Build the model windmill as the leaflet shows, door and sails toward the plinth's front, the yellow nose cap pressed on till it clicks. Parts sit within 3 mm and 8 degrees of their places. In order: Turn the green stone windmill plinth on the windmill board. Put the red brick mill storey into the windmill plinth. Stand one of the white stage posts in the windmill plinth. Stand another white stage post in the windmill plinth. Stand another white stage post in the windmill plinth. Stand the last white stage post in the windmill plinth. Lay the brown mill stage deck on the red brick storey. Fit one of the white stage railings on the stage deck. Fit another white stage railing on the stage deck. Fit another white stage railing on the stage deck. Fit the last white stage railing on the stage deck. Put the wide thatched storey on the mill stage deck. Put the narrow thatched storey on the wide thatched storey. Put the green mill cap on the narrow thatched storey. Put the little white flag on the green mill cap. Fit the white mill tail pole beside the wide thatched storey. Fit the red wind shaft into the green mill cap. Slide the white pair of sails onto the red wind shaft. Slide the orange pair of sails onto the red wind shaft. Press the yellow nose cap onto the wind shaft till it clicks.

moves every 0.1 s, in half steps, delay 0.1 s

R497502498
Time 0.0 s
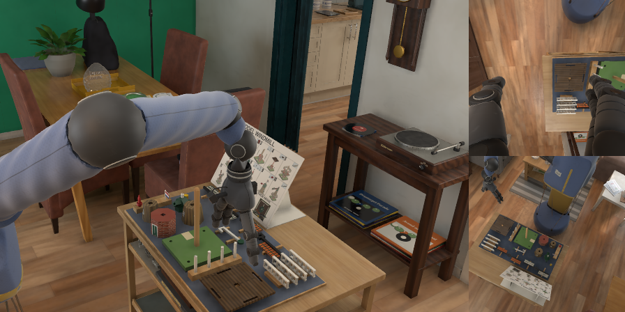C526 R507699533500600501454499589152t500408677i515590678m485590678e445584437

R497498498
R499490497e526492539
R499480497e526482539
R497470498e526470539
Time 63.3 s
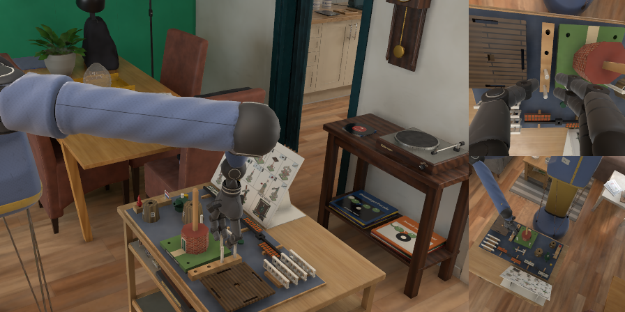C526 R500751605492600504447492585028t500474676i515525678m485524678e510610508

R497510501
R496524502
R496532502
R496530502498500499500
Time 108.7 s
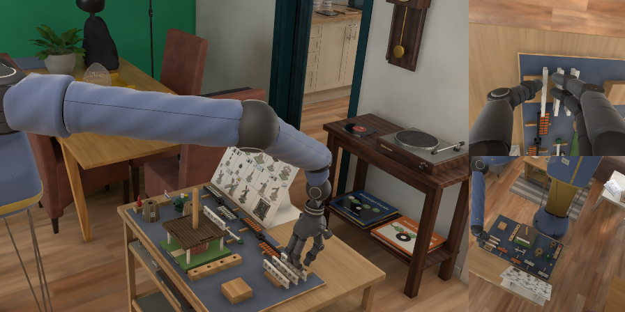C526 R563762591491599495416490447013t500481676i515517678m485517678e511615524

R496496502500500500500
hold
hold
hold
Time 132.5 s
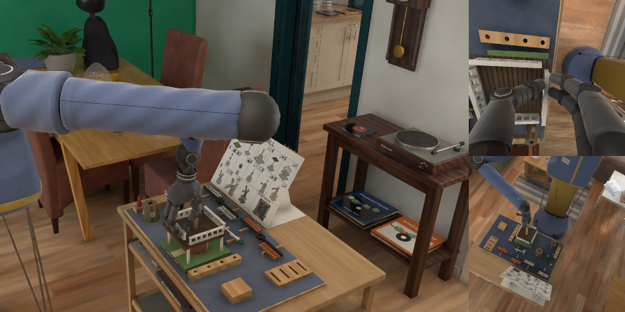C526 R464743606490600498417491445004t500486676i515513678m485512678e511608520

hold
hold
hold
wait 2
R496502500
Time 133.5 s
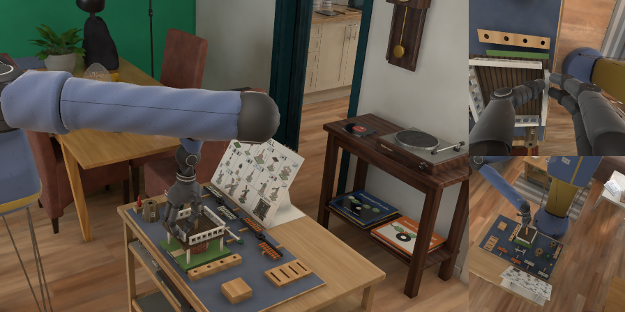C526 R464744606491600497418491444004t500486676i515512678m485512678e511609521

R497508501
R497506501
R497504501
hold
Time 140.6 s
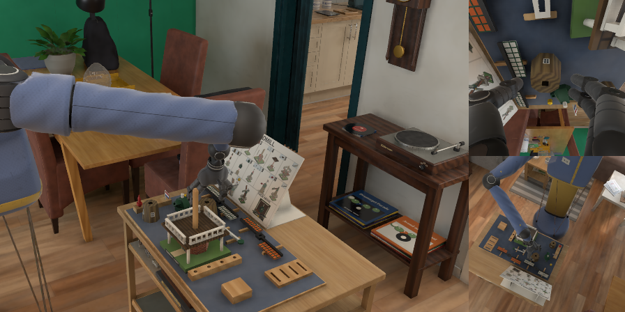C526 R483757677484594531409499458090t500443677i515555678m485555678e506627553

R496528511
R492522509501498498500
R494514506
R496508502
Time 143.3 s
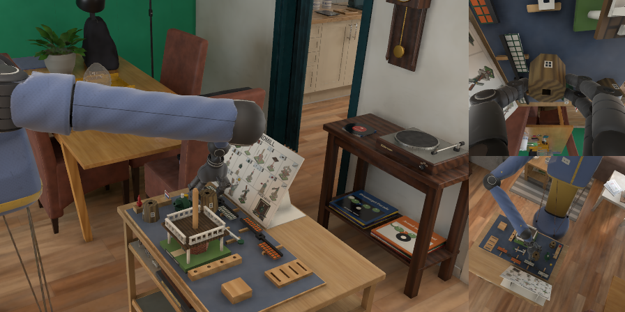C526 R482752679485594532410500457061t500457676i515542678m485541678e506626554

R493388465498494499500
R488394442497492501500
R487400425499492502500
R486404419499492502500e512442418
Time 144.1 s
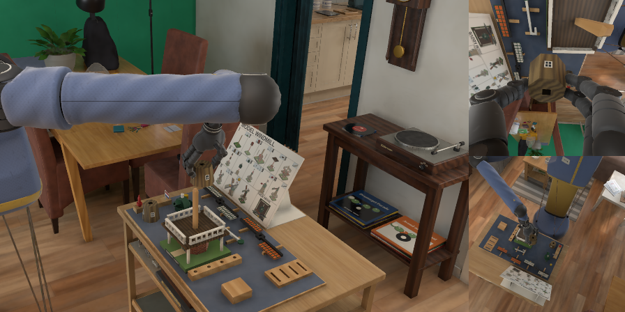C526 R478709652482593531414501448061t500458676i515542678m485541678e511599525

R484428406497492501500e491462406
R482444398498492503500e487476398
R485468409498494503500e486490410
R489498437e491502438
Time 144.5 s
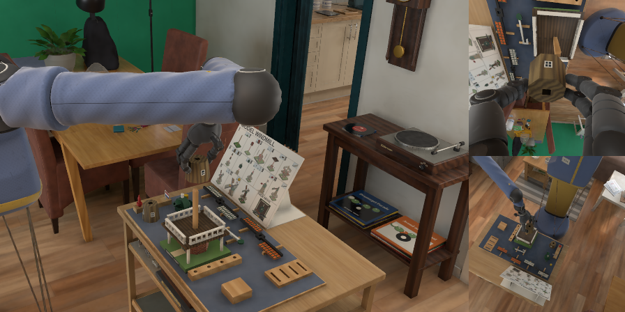C526 R475695631480593530417500444061t500458676i515542678m485541678e509591504

R493516470497498501500
R495520492
R497514501
hold
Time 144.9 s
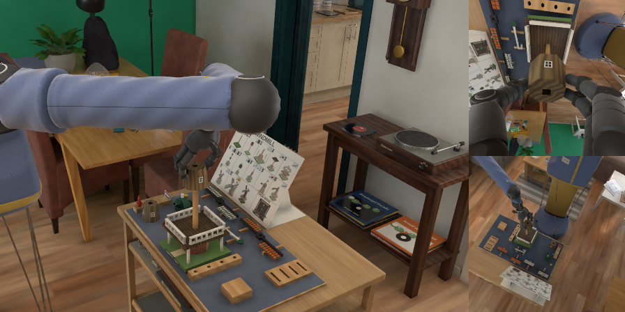C526 R475699625480594528418499443061t500458676i515542678m485541678e508592497

hold
hold
hold
R497500501
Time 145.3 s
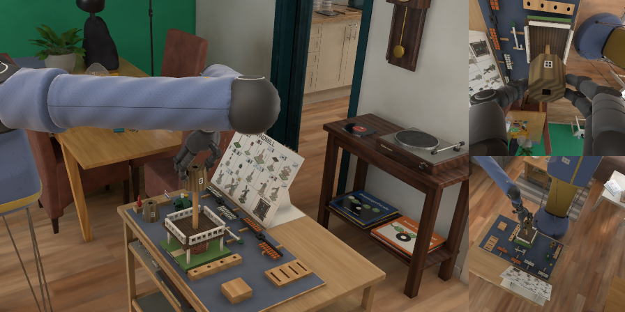C526 R474699625480594528418499443061t500458676i515542678m485541678e508592497

R496504502
R496510502
R496512502501500498500
R497514501
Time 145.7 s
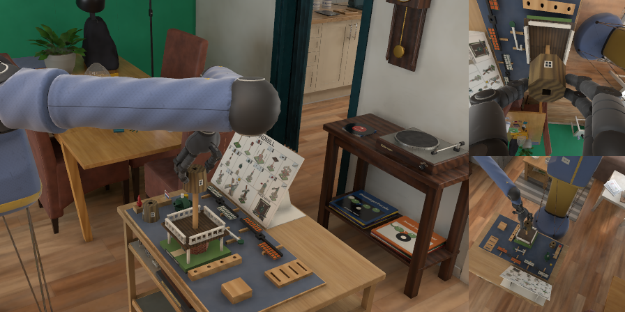C526 R475701625480594528418499443061t500458676i515542678m485541678e508593497

R497518501
R497530501
R496542500
R495558501e503534502
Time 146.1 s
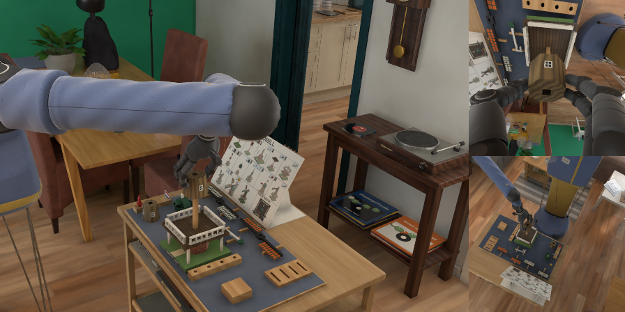C526 R475707625480594529418500443061t500458676i515542678m485541678e508596498

R495570501e503536507
R495578501e505542508
R495576501e502546508
R496576500e500548507
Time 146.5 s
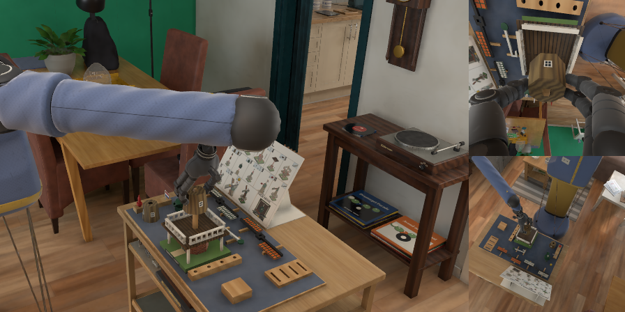C526 R474723625480594528418500443061t500458676i515542678m485541678e509604501

R496572500e500542504
R495558501
R495544501
R495524501
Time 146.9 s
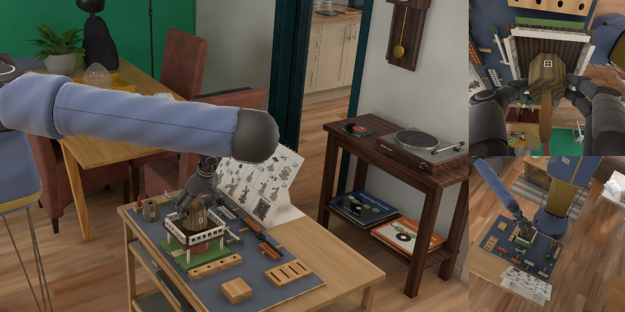C526 R475738625480594528417500443061t500458676i515542678m485541678e509612503

R495512501
R495504501
hold
hold
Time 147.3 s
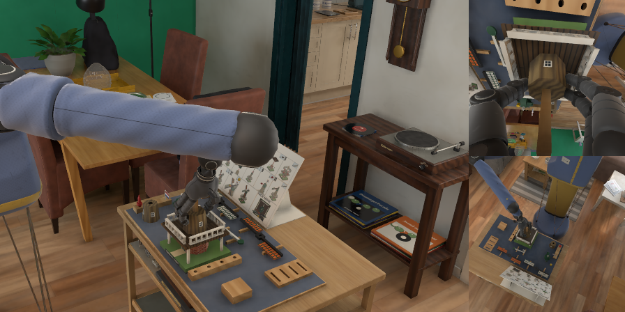C526 R474740625480594529417500444061t500457676i515542678m485540678e509614504

Rt500508498i500494499m500494499
Rt500499500i500499500m500499500
Rt500499500i500502500m500502500
Rt500498500i500503500m500503500
Rt500497500i500504500m500504500
Rt500494500i500506500m500507500
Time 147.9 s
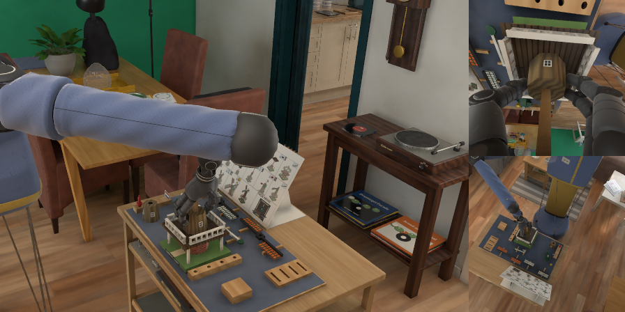C526 R474741625480594529417500444066t500455676i515544678m485542678e509615504

Ri500504500
hold
Rt500499500
hold
R498490499
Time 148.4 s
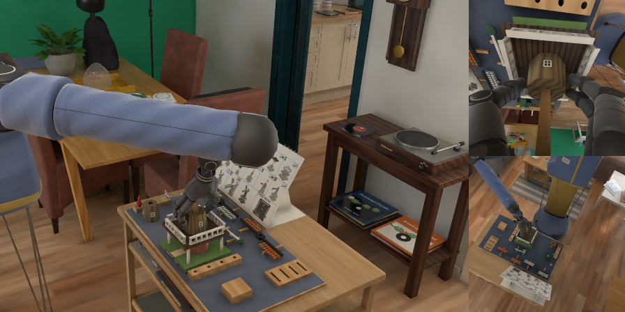C526 R474741625480594529417500444076t500449676i515548678m485548678e509615504

R503476495
R506452490
R504428489e498460473
R500408493e499448478
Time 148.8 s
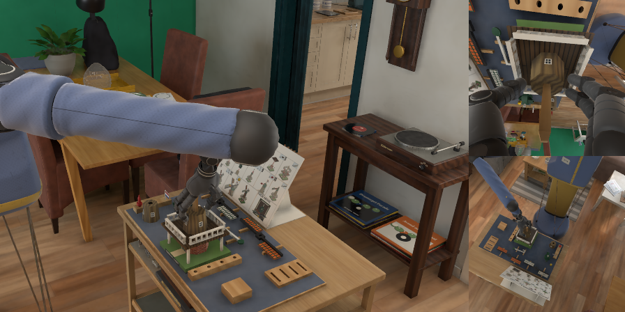C526 R476734624480594529417500444076t500449676i515548678m485548678e509612501

R495398501e499448483
R485414514498502499500e501462498
R470450531497504501500e505482526
R452492548499506502500e507500554
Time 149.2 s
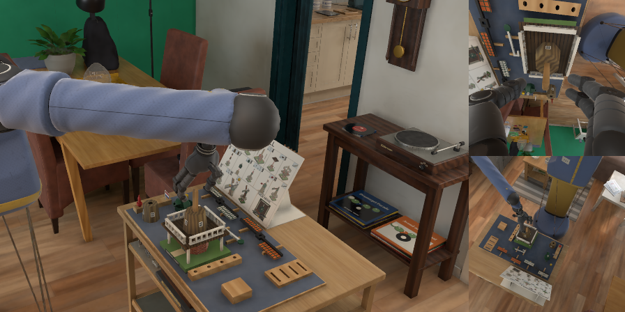C526 R474716625481594529417501445076t500449676i515548678m485549678e509602498

R436530567500508500500
R427556575500508500500
R422564579500510500500
R422566579500510500500e501554603
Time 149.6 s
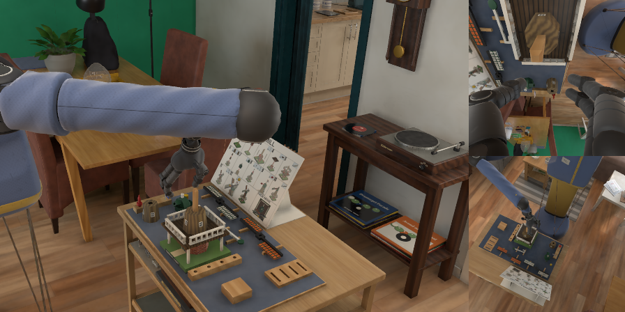C526 R461723639482594529414499449076t500449676i515548678m485549678e511605515

R420566578501510498500e494556606
R420566578503510499500e486562604
R420568578503512499500e480568603
R425566578503510499500e475566599
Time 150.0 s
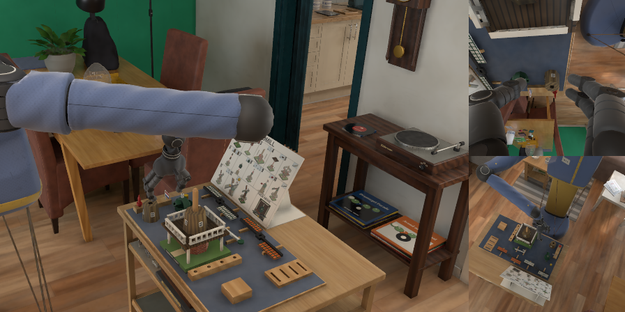C526 R444738656484594530410499456076t500449676i515548678m485549678e509617540

R429568572502510501500e472562593
R447562557e475554569
R469550535501504498500e482546538
R486532515
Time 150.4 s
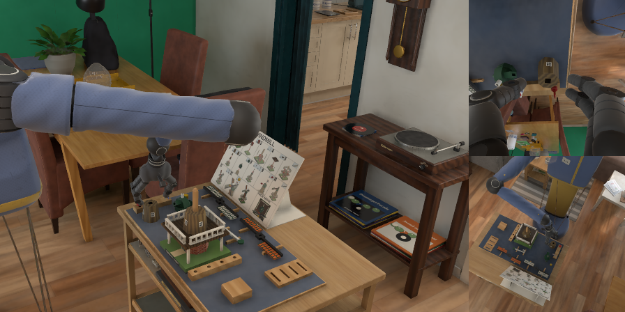C526 R432752670485594531408498462076t500449676i515548678m485549678e504629560

R495514504
hold
hold
R496506502
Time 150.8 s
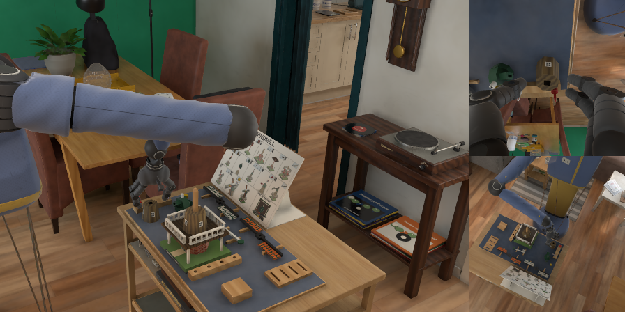C526 R431755671486594531407499462076t500449676i515548678m485549678e502633563

R494516506
R492524509
R493528512
R492528509
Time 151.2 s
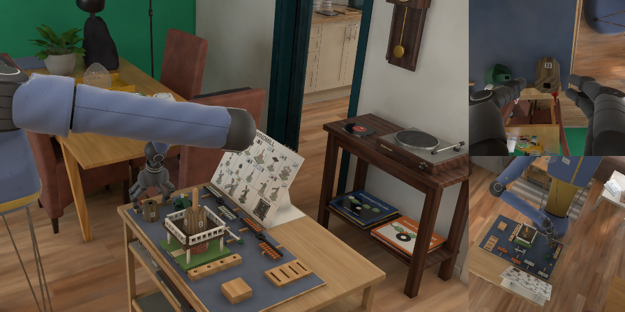C526 R430760673486594531408499462076t500449676i515548678m485549678e501636564

R493524508
R494514506
R495508504
hold
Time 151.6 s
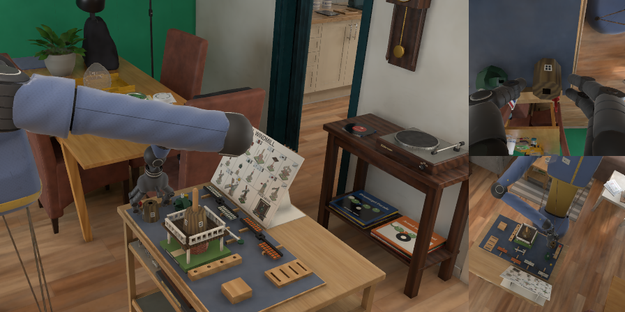C526 R429764674486594531407499462076t500449676i515548678m485549678e500640566

hold
hold
Rt500505500i500495500m500495500
hold
Rt500505500i500495500
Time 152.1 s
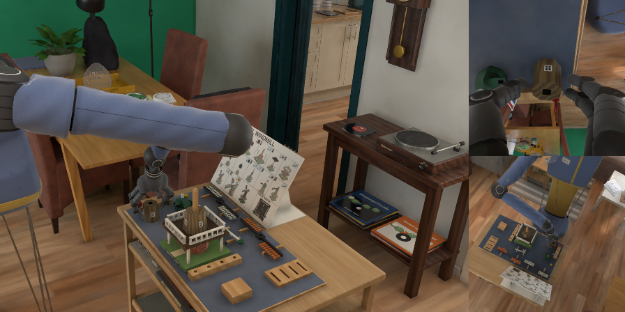C526 R429765674486594532407499462073t500451676i515547678m485547678e500640566

Rt500505500i500495500m500495500
Rt500505500i500495500m500495500
Rt500505500i500495500
Rt500505500i500495500m500495500
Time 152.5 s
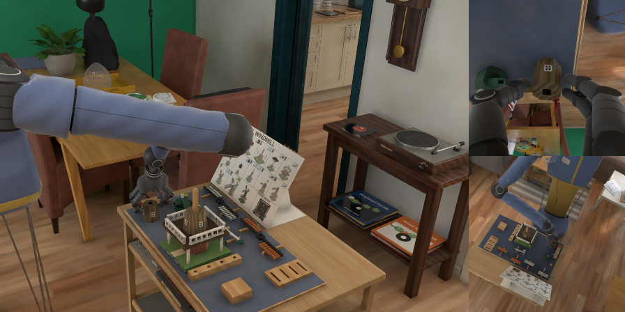C526 R429765674486594532407499462061t500457676i515541678m485541678e500640566

Rt500505500i500495500m500495500
Rt500505500i500495500
Rt500505500i500495500m500495500
Rt500499500i500500501m500496500
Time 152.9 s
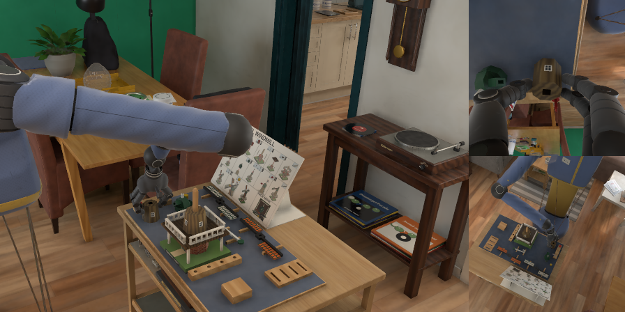C526 R429765674486594532407499462051t500463676i515536678m485536678e500640566

Rt500499500i500501500m500496500
Rt500504499i500497499m500499500
Rt500511498i500492498m500495499
Rt500517496i500488497m500491498
R497498501t500517496i500487497m500489497
R497490501m500488497
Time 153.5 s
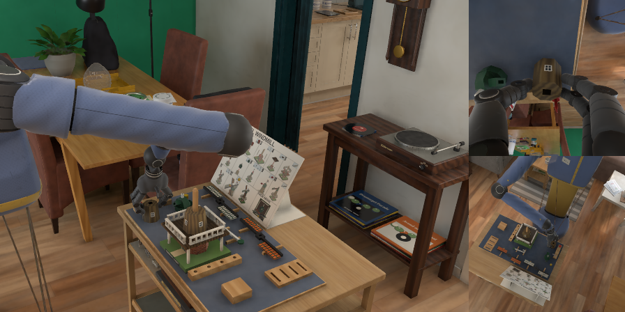C526 R429765674486594532407499462048t500464676i515535678m485534678e500640566

R497476501i500486497
R502454497e511466493
R509430489500498500500e518450483
R523414474500496500500e524442461
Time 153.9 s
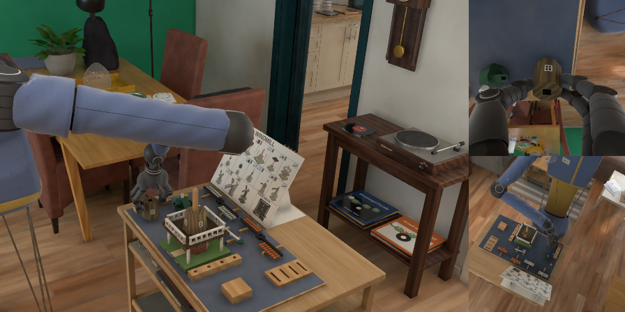C526 R430760674486594532407499462047t500465676i515535678m485534678e501637565

R536408456500494500500e529432440
R546406446500492500500
R548404443497492501500
R548406443497492501500
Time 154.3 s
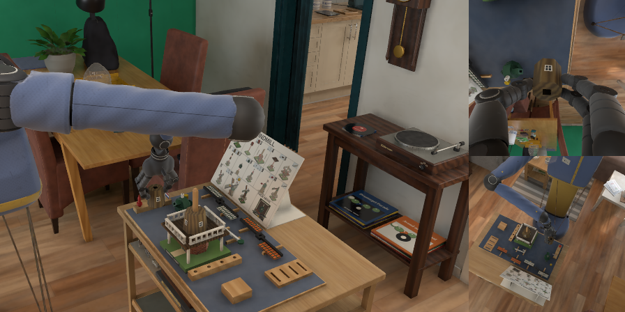C526 R437741666485594532409500458047t500465676i515535678m485534678e506623554

R549406446497492501500e518432415
R549406446497492501500e515428413
R549404446498492499500
R547404445498492499500
